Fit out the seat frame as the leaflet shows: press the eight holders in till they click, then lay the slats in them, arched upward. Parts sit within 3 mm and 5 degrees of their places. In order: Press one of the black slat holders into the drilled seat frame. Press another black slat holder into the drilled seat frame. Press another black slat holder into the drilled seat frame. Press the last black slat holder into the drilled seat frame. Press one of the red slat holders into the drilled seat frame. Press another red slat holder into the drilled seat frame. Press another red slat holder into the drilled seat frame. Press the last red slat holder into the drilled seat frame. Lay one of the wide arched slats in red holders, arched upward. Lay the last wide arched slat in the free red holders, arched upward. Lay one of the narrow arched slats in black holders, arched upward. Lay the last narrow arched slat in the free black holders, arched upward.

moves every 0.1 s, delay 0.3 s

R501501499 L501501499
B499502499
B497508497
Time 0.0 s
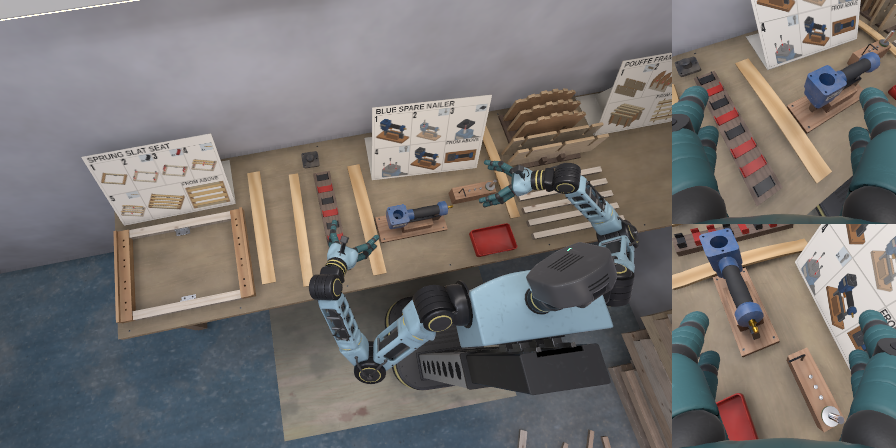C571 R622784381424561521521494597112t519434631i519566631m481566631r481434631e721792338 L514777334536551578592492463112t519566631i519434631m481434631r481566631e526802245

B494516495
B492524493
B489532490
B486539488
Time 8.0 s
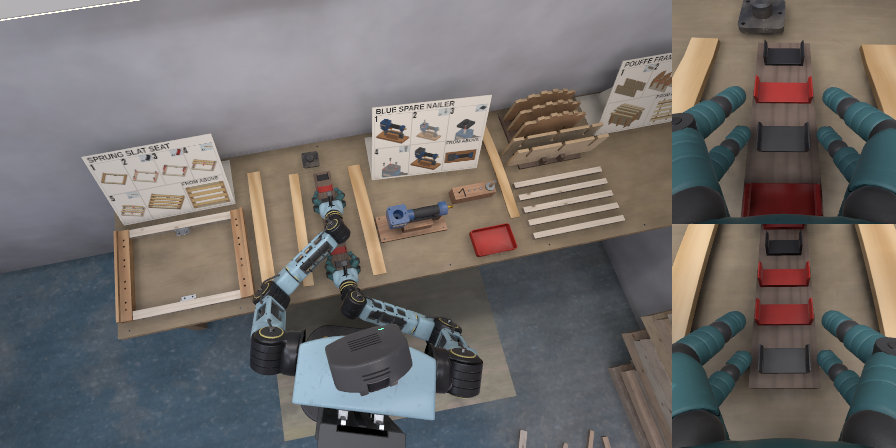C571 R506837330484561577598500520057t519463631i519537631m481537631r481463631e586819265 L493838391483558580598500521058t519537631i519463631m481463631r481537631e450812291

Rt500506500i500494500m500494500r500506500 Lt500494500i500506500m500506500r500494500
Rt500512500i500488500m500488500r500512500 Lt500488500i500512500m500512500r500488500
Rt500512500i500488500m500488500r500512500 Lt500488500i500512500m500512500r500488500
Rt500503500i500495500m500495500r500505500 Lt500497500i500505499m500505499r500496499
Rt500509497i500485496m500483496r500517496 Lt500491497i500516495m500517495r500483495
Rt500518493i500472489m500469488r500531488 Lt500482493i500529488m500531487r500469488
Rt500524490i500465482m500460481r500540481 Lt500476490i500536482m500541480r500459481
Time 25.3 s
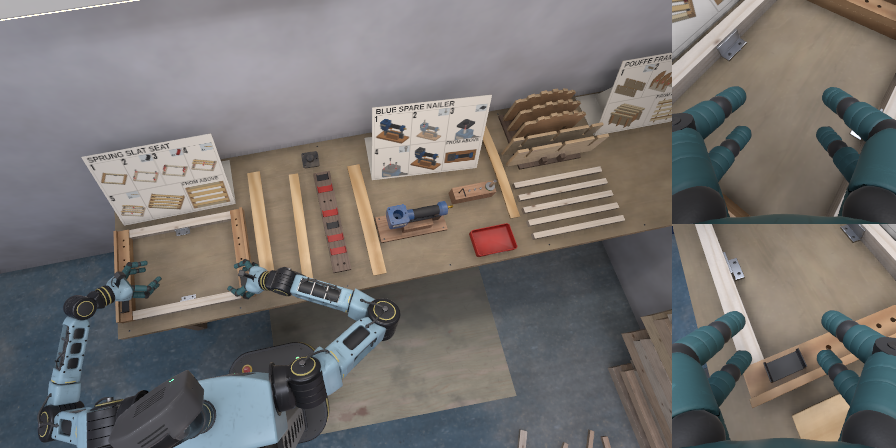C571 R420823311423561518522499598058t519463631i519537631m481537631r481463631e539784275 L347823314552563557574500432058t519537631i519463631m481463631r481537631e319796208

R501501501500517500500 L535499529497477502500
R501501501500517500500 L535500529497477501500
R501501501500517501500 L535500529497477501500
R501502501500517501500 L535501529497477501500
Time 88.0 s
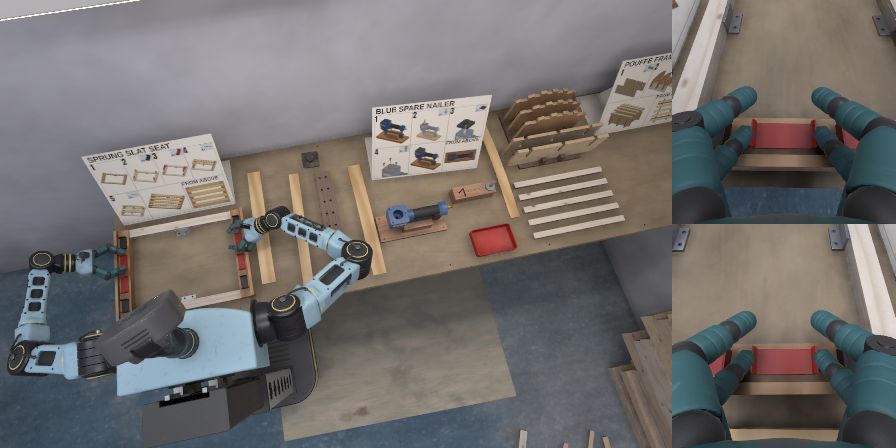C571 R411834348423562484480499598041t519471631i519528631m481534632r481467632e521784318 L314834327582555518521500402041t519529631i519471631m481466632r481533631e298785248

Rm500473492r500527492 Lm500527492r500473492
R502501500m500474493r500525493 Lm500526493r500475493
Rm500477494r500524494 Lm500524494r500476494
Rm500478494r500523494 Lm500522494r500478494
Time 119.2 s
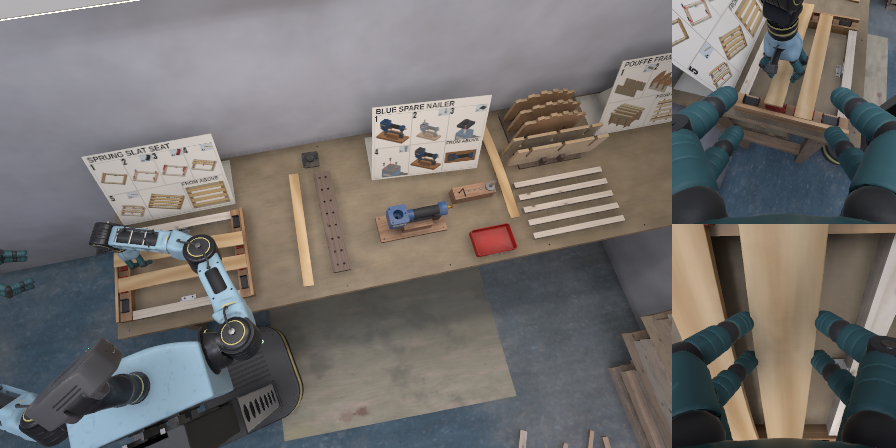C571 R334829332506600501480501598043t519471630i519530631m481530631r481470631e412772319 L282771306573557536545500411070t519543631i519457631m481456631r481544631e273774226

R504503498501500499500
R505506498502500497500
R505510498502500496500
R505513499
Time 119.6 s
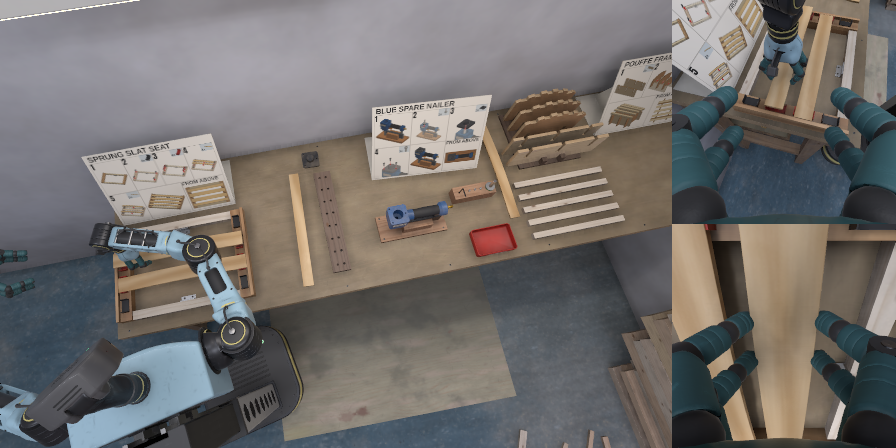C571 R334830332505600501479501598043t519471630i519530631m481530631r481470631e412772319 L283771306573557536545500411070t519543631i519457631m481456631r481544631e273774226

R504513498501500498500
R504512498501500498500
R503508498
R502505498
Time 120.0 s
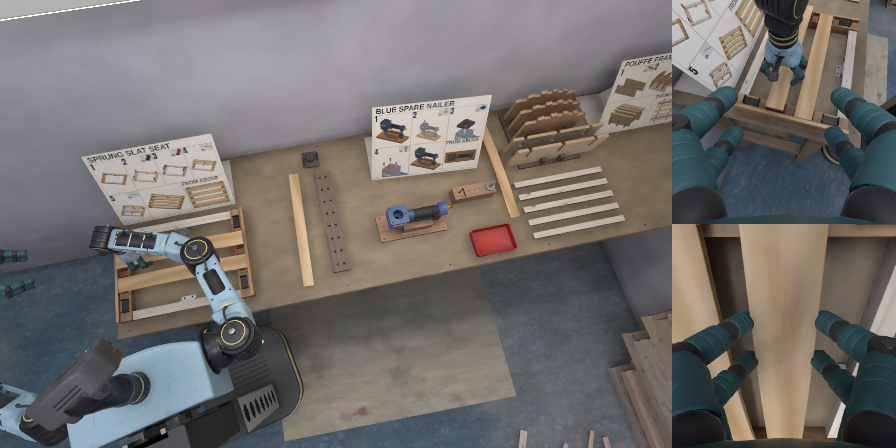C571 R334833332509600502479500598043t519471630i519530631m481530631r481470631e410773318 L282771306573557536545500411070t519543631i519457631m481456631r481544631e273774226

R501502498500500500500
R501501498500500501500
R502501498500500502500
R503502499500500502500
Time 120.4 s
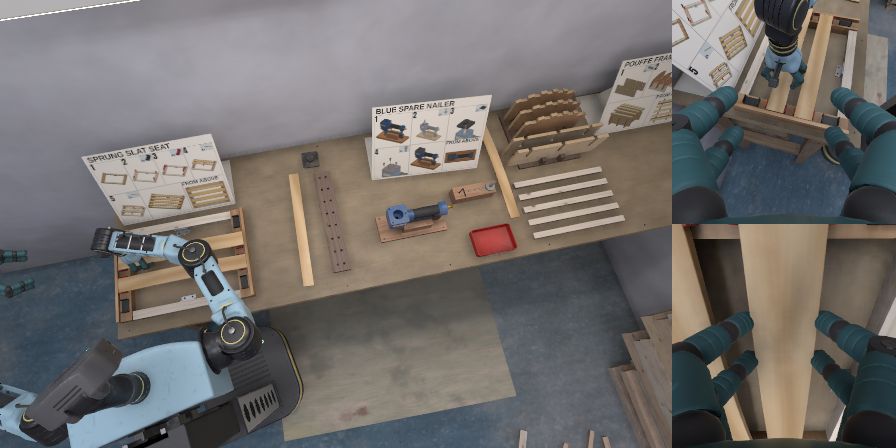C571 R334836332510599503479499598043t519471630i519530631m481530631r481470631e409774316 L282771306573557536545500411070t519543631i519457631m481456631r481544631e273774226

R503502499499500502500
R504503499499500502500
R505502499
R505502499
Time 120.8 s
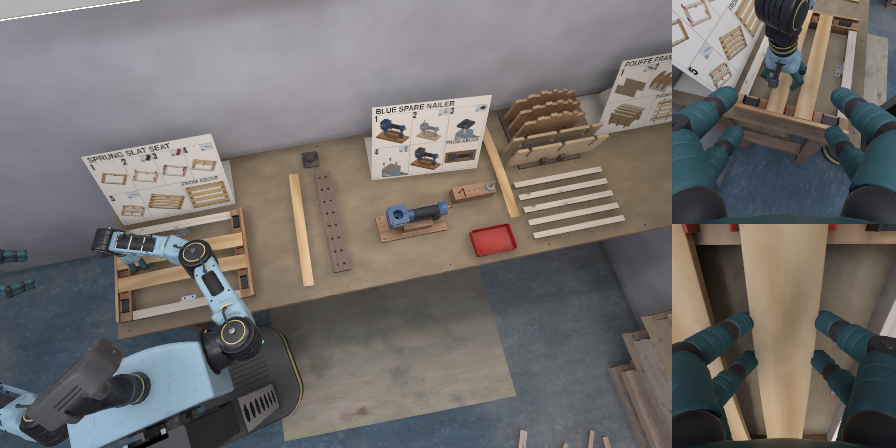C571 R334836332508600503479499598043t519471630i519530631m481530631r481470631e409774316 L283771306573557536545500411070t519543631i519457631m481456631r481544631e273774226

hold
hold
R504500499
hold
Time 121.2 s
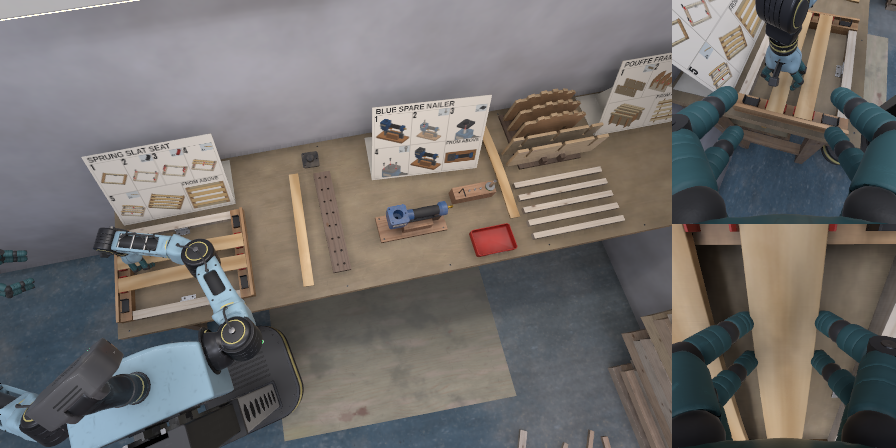C571 R334837332506600502479500598043t519471630i519530631m481530631r481470631e410775317 L282771306573557537545500411070t519543631i519457631m481456631r481544631e273774226

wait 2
Rt500516497i500473491m500472491r500527491
Rt500507499i500488497m500488497r500512497
Rt500499500i500501500m500501500r500499500
Rt500498500i500503500m500503500r500497500
Rt500496500i500504500m500504500r500496500
Rt500491500i500509500m500509500r500491500
R504501499500500501500m500507500
Ri500505500r500495500
Rt500499500
hold
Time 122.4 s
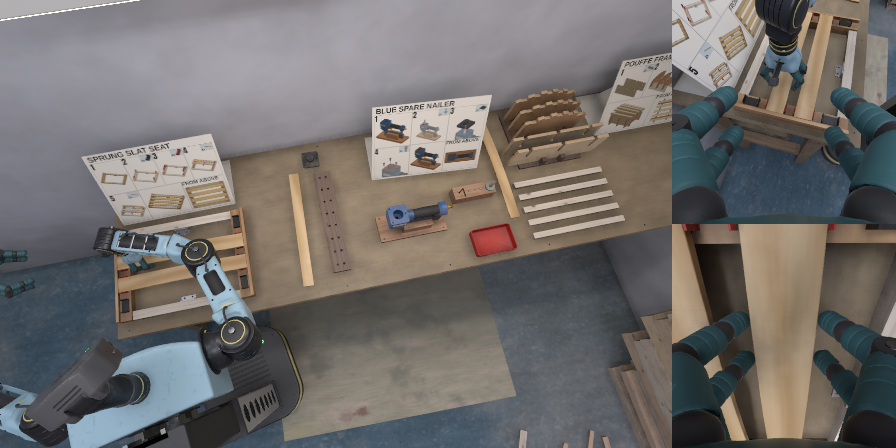C571 R334836332507600502479500598054t519465631i519535631m481535631r481465631e410775317 L282771306573557536545500411070t519543631i519457631m481456631r481544631e273774226

hold
hold
R504494498 L511505505500496500500t500490500i500509500m500509500r500491500
R504487499 L520511510500491500500t500496500i500505500m500506500r500494500
R504479499 L531517517500485500500t500487499i500520498m500520498r500480498
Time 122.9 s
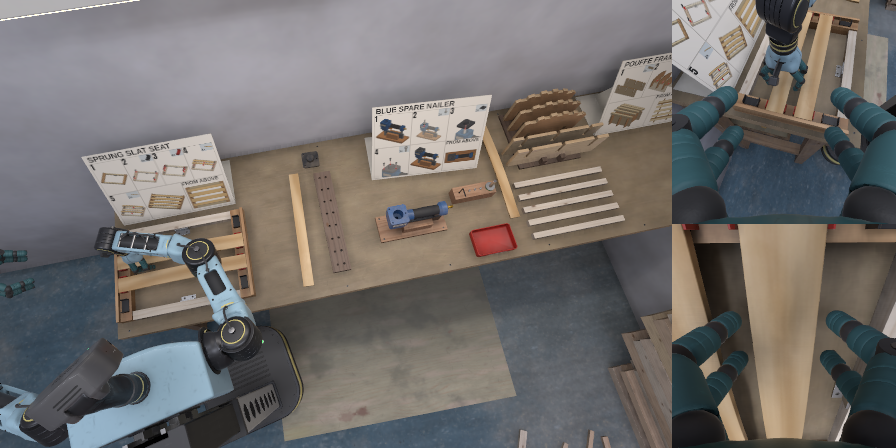C571 R334837332506600502479500598064t519460631i519540631m481540631r481460631e411775317 L282771306573557536545500411070t519543631i519457631m481456631r481544631e273774226

R504474499 L538521521500481500500t500495500i500505500m500505500r500495500
R505467500 L542524525501479500500t500495499i500506499m500506499r500494499
R506462502500500501500 L544526526501479500500t500501500i500497500m500497500r500503500
R511461508499500504500 L544526527500479500500
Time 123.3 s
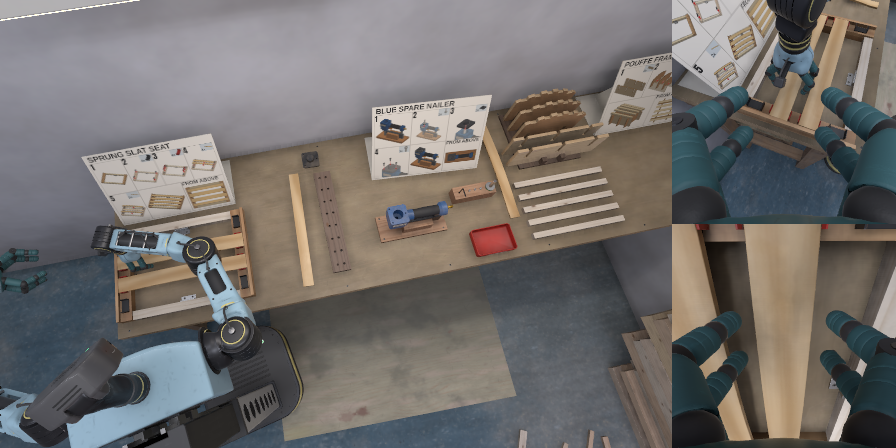C571 R334831332506600502479499598064t519460631i519540631m481540631r481460631e412774318 L289775310568557545555500417048t519533631i519469631m481469631r481532631e273776222

R515461514498500507500 L545526527500478499500
R518463519498501509500 L546526527501478499500
R520464521497501510500e507482507 L547526527501478500500
R519466523497501511500e506483506 L547525526501479500500
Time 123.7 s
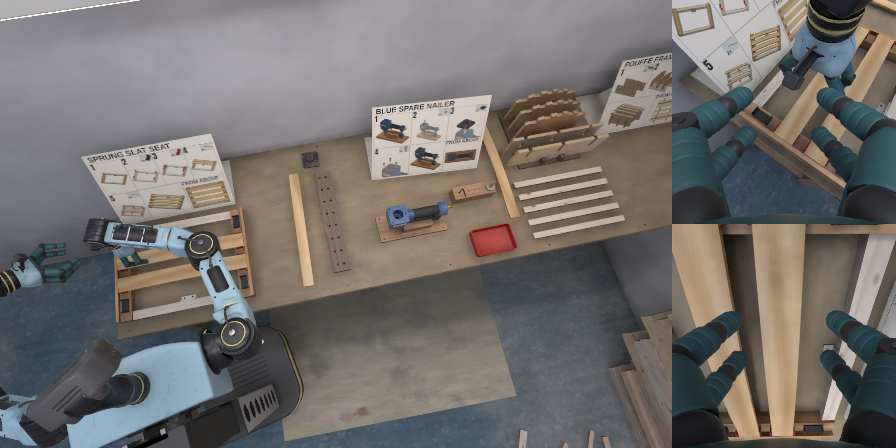C571 R336818334503600502479499598064t519460631i519540631m481540631r481460631e414769321 L304784320554558561575500434048t519533631i519468631m481468631r481532631e274780218

R519466524497501511500 L546525526501479500500
R518466525497501512500 L546525526501479499500
R518467525497501512500 L546525526501478499500
R516467527497501513500 L545525526501478500500
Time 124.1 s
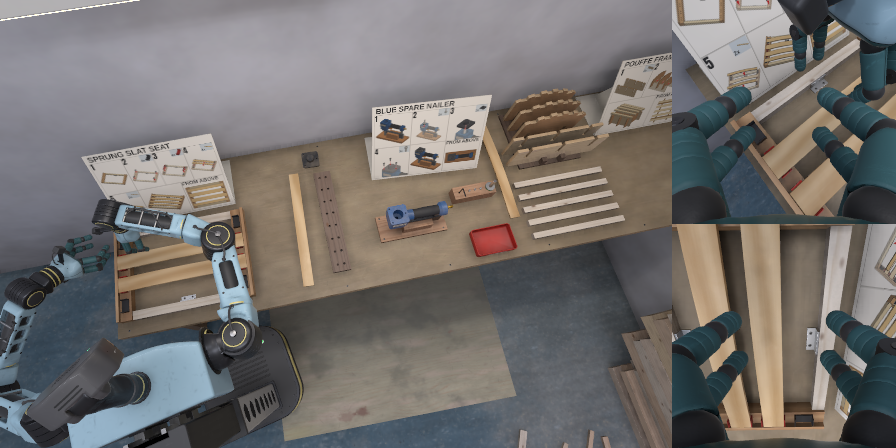C571 R341805342490600499480499598064t519460631i519540631m481540631r481460631e425765326 L318793330536557574590500456049t519533631i519467631m481467631r481533631e277786223

R515468527497501514500 L545526526501477500500
R512468528498501515500 L546526526501478500500
R511469529498501515500 L545526526501477500500
R507471529497501516500 L545526526501477500500e545518524
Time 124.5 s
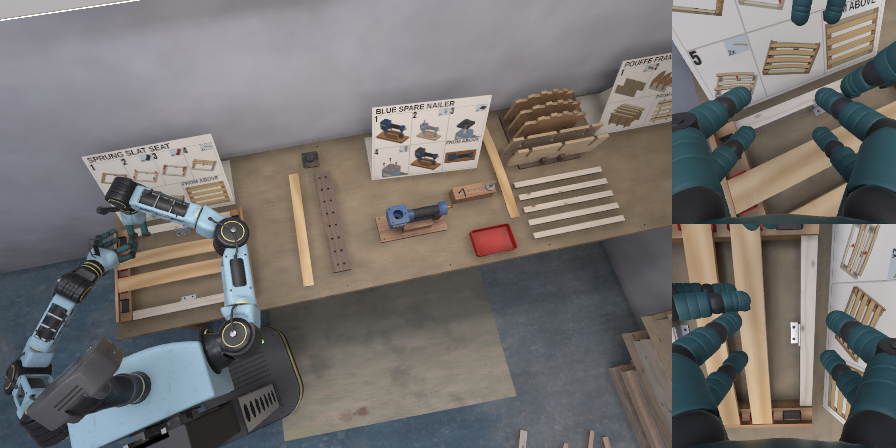C571 R346792351475597496481500598063t518460631i519540631m481540631r481460631e434763329 L333802339516557581598500480048t519532630i519467631m481467631r481533631e288798236

R504474528497501516500 L545526526500477500500e546512523
R500479526498501515500 L544525525500478500500e546507522
R496483523498501513500 L542524524501480500500
R493489517499501511500 L536521520501483501500
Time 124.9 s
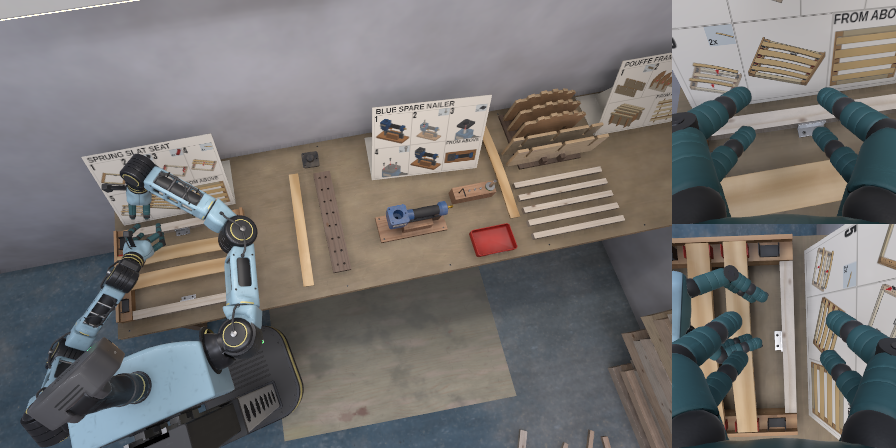C571 R349781362457590493482500598063t519460631i519540631m481540631r481460631e438761330 L348811348494556582600500508049t519533631i519467631m481467631r481533631e307807250

R493493512499501508500 L528516515501487501500
R495497506500501505500 L518510509500492500500
L509505504500496500500
hold
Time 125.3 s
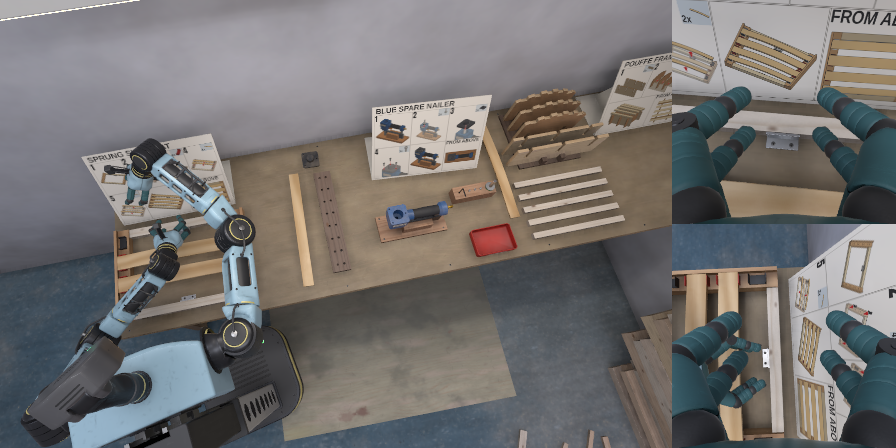C571 R347774370444582491483500599063t519460631i519540631m481540631r481460631e437759330 L361819356475556579595500531049t519533631i519467631m481467631r481533631e328808260

hold
hold
L502502501
B498494498
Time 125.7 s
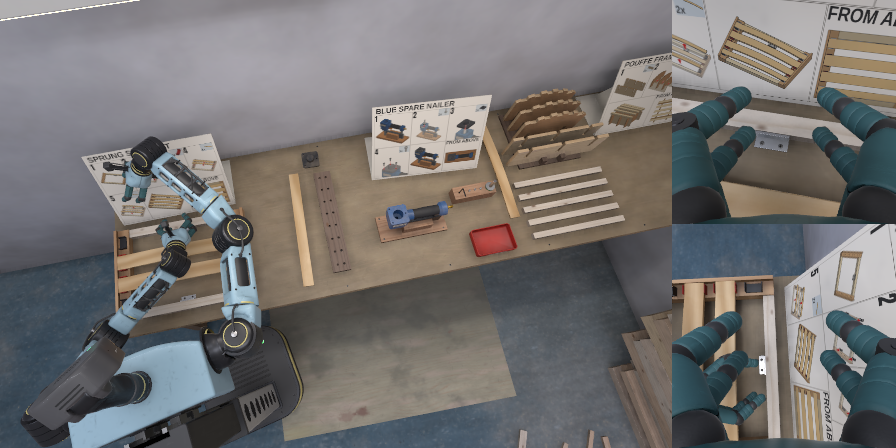C571 R345774371442581491484499599063t519460631i519540631m481540631r481460631e435759330 L364820358470556577593500536049t519533631i519467631m481467631r481533631e334807262

B495484494
B492473489
B489463485
B486454481
B483447479
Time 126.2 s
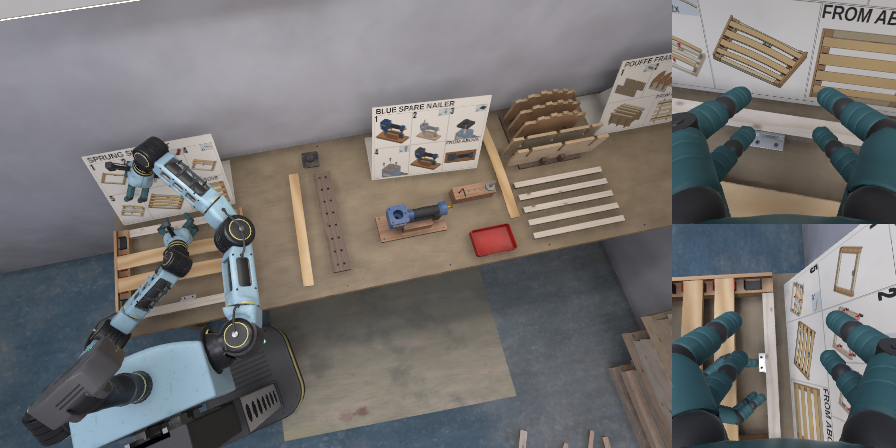C571 R348774372442581492485499599063t519460631i519540631m481540631r481460631e440759330 L367820358471556578594500535049t519533631i519467631m481467631r481533631e338807263

B482442477
B481439476
B480438475
B481440475
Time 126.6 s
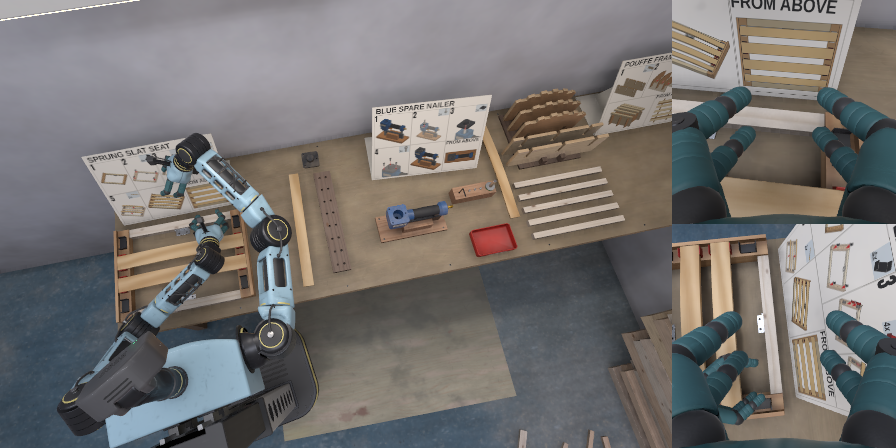C571 R378774377441581495490499600063t519460631i519540631m481540631r481460631e466759329 L396820362475556579596500530049t519533631i519467631m481467631r481533631e361807268

B482443477
B484448480
B487452484
B489462484
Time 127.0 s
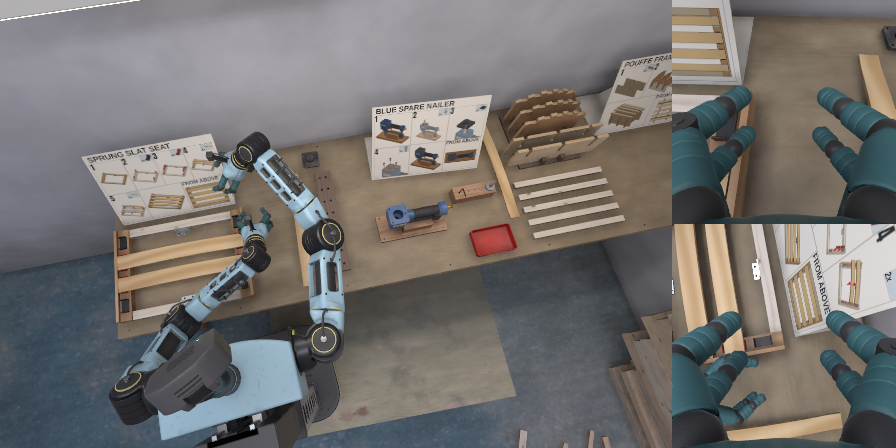C571 R418774380441581499498499600063t519460631i519540631m481540631r481460631e502759326 L435820364481556581598500522049t519533631i519467631m481467631r481533631e392807273

B492476490
B496489495
hold
L500500499
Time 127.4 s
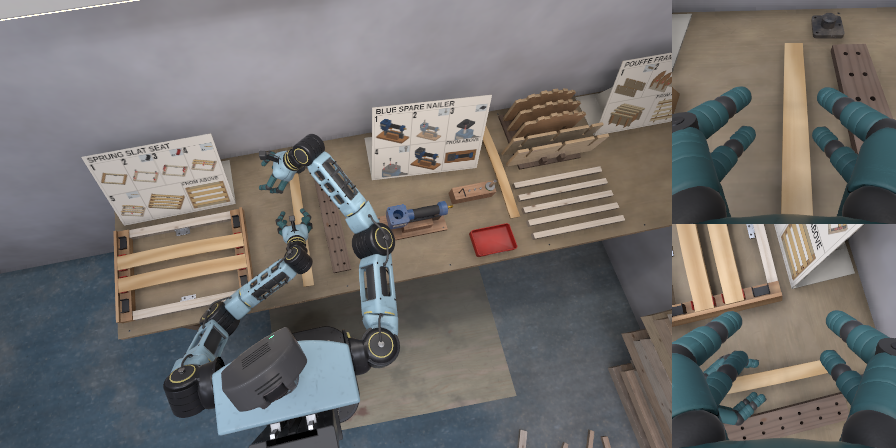C571 R451773380440580503503499600063t519460631i519540631m481540631r481460631e525758323 L466820363485555582599501517049t519533631i519467631m481467631r481533631e412808274

hold
hold
hold
hold
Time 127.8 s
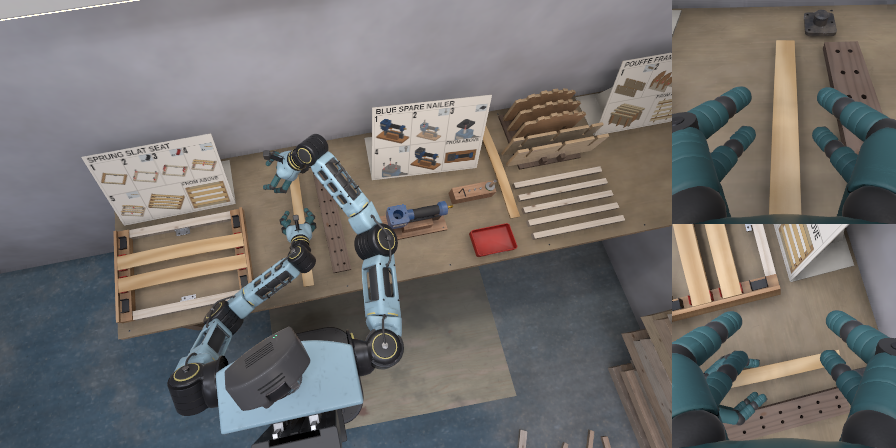C571 R452774381441581503504500600063t519460631i519540631m481540631r481460631e528758322 L468821364487556582599500516049t519533631i519467631m481467631r481533631e415808274

R499501499
hold
hold
hold
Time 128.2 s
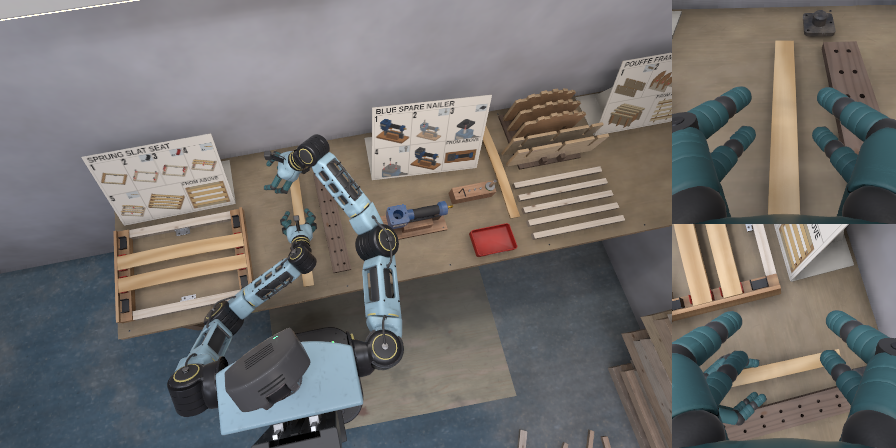C571 R453774381441580503504499600063t519460631i519540631m481540631r481460631e529758322 L468820364486556582599500516049t519533631i519467631m481467631r481533631e415808274

L500512500
L500525501
L500538501
L500545501
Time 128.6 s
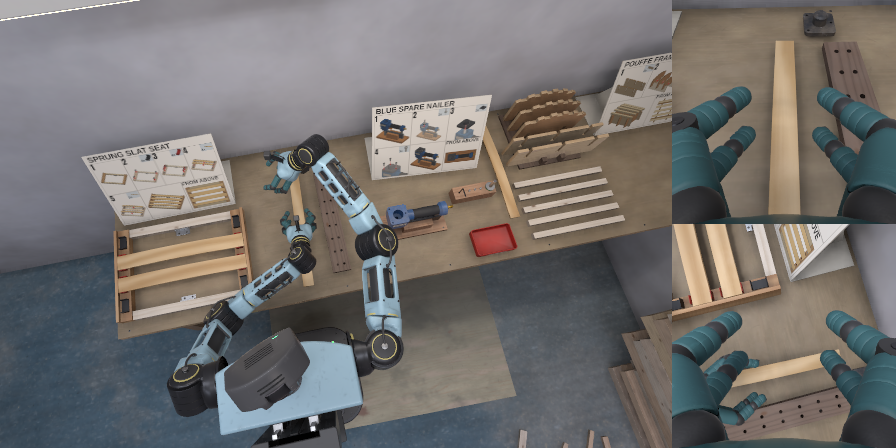C571 R452774381441580503504499600063t519460631i519540631m481540631r481460631e528758322 L468820364487556582599500516049t519533631i519467631m481467631r481533631e415808274

L500542500
L500535499e507507490
L500521498e506505492
hold
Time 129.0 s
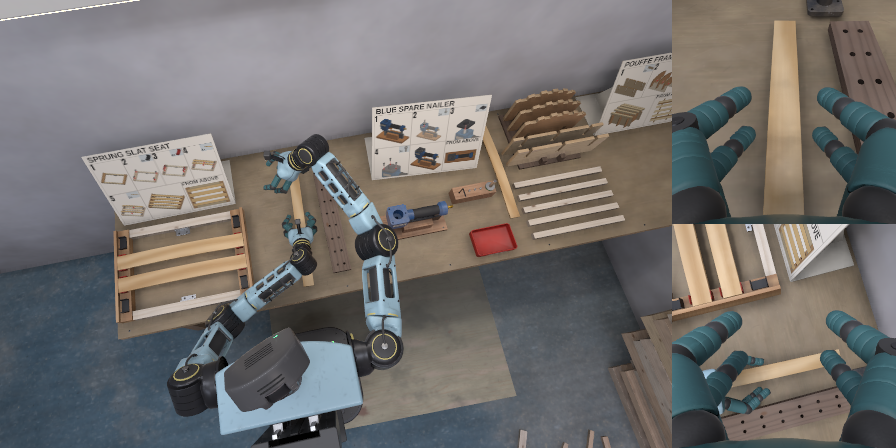C571 R452774381441581503504499600063t519460631i519540631m481540631r481460631e528758322 L468834365486556582599500516049t519533631i519467631m481467631r481533631e416810272

L499503499
hold
L499501499
hold
